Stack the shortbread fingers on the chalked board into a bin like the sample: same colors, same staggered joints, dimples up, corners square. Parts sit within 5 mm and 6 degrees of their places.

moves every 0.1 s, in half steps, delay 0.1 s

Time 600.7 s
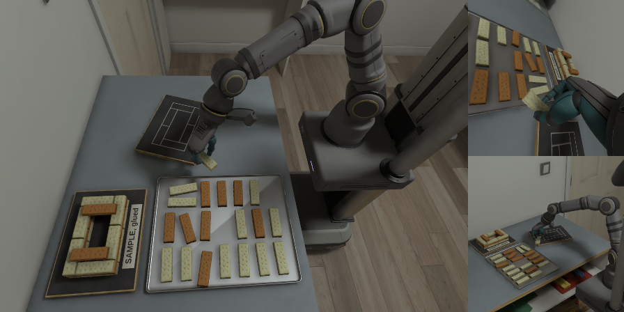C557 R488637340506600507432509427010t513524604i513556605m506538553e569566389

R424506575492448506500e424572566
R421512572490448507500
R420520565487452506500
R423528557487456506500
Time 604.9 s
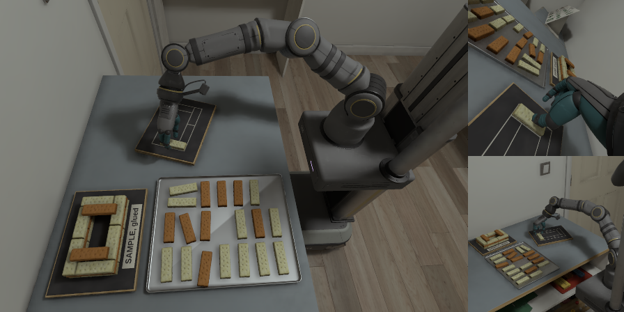C557 R466643353499600497469497405019t513518604i513561605m506536562e547591400

R545472396498550501500
R550482398498552501500
R554488402500552500500
R560494406500552500500
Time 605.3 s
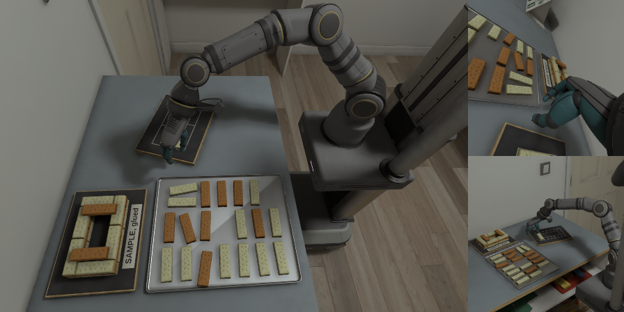C557 R472638337498600497445497416019t513518604i513561605m506537562e555578394

R565498411500552500500
R572502416498552501500
R576504421498552501500
R580506426498552501500
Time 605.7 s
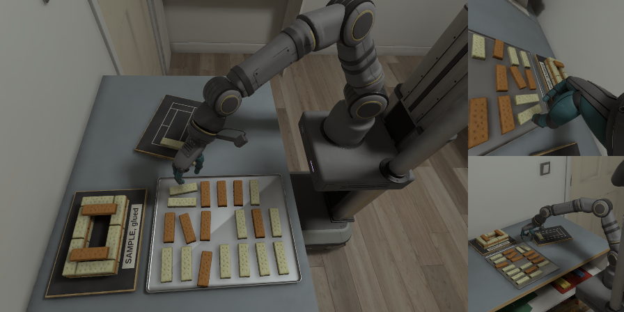C557 R482637322498600499424497435019t513518604i513561605m506537562e565569382

R586510428498552501500
R590516432498552501500
R596522436498552501500
R593530444498550501500
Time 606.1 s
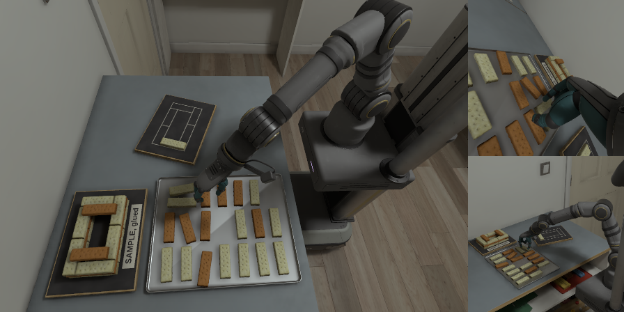C557 R496640311497600499409497459019t513518604i513561605m506537562e576565371

R588538453500546500500
R569542464500536500500
R551546477500524500500
R529534487500514500500
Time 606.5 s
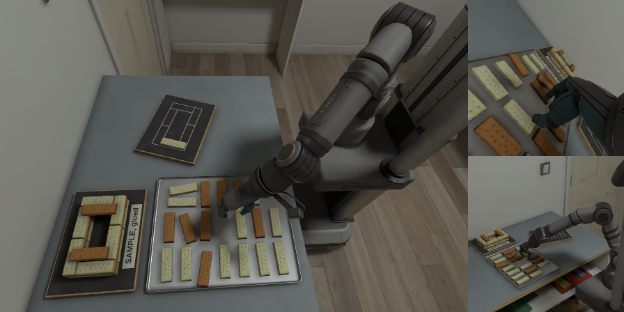C557 R510645303497600500401497483019t513518604i513561605m506537562e583564363

R515522495
R504508500
hold
hold
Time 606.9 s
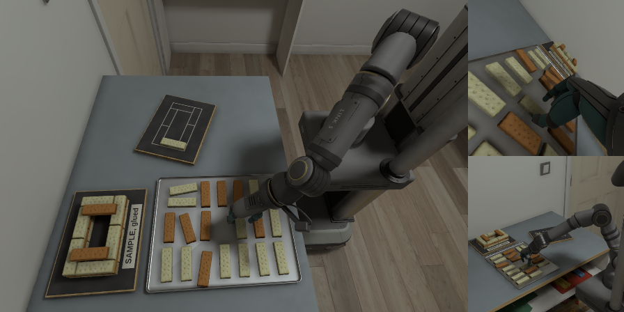C557 R514650301497600500401497489019t513518604i513561605m506537562e583565361

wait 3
R499500503
hold
hold
R499502503
R499506503500502500500
R499510503
